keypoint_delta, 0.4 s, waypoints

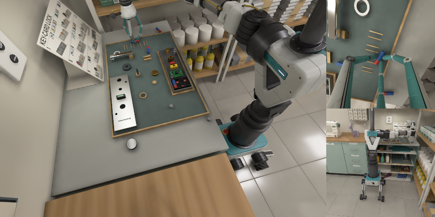R -208 583 860, 1 100 0, 1 0 100, 13, tips 0 -16 199, 10 7 198, -9 7 199. Base. Camera 1466, -6 84 53, 100 7 0

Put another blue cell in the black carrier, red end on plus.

R499489500500500515500499488t500506499i500496499m501494499 B500500500
